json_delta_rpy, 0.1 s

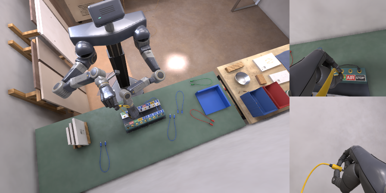R 607 -87 1436, 81 16 -57, 57 5 82, 2, tips 18 34 106, 19 56 108, 6 45 63, -10 43 56, -22 42 51. L 599 -46 1068, 9 -25 -96, -90 -44 3, 0, tips 15 -36 124, 16 -53 125, 7 -44 64, -9 -41 57, -21 -41 52. Base. Camera 829 -26 2131, -32 13 -94, 34 94 1

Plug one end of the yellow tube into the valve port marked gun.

{"right": {"position": {"x": 8.9, "y": 19.5, "z": -11.1}, "grip": 0.00}, "left": {"position": {"x": 7.9, "y": 19.5, "z": -6.9}, "rotation": {"roll": 0.4, "pitch": -0.5, "yaw": -0.2}}}
